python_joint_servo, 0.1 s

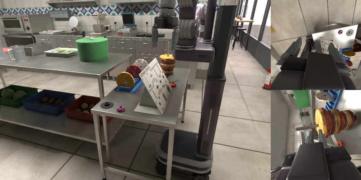R joints 106 58 32 89 -133 -79 86, 161 -412 950, 87 45 -21, -14 -17 -97, 20. L joints 77 6 -10 133 0 45 -9, 123 477 1169, 3 10 -99, 93 -36 -1, 94. Torso joints 791. Base. Camera -48 1300 1328, 33 -85 -41, -94 -35 -3
right.servo_j([1.845, 1.004, 0.554, 1.558, -2.324, -1.377, 1.505])
right.gripper.move(0.020)
left.servo_j([1.350, 0.104, -0.174, 2.317, 0.003, 0.791, -0.156])
left.gripper.move(0.094)
torso.move(0.791)
base.move(0.000, 0.000, 0.000)

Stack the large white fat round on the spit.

right.servo_j([1.650, 0.862, 0.539, 1.613, -2.273, -1.271, 1.496])
right.gripper.move(0.017)
left.servo_j([1.351, 0.105, -0.175, 2.316, 0.003, 0.793, -0.156])
